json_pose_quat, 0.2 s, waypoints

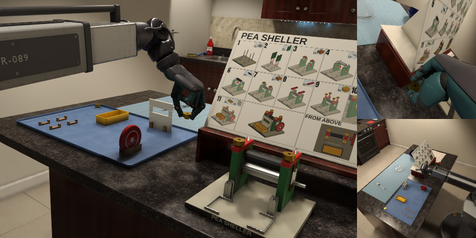R 711 62 137, -1 2 -100, 59 -81 -2, 18, tips 15 31 121, 24 63 123, 6 64 123, -8 29 70, -16 29 62. Base. Camera 89 -548 381, 67 69 -29, 73 -68 7
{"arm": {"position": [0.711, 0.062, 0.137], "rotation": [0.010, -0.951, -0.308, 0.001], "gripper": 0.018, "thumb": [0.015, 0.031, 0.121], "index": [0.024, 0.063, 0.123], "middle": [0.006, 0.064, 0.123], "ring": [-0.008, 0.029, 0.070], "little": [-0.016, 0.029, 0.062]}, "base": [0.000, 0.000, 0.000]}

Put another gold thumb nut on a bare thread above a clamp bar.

{"arm": {"position": [0.710, 0.007, 0.150], "rotation": [0.004, -0.949, -0.316, 0.003], "gripper": 0.003, "thumb": [0.017, 0.044, 0.117], "index": [0.023, 0.057, 0.121], "middle": [0.006, 0.057, 0.120], "ring": [-0.008, 0.028, 0.068], "little": [-0.015, 0.030, 0.064]}}
